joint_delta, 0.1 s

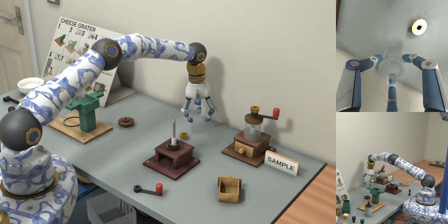R joints 16 64 -36 49 35 69 -121, 627 -327 911, 9 -5 -99, 23 97 -3, 53, tips 0 -33 146, 30 17 146, -31 18 146. Torso joints 538. Base. Camera -769 -728 1708, 82 31 -47, 35 -94 0

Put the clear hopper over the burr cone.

R501493499495496510503485t500508498i490495497m510494497
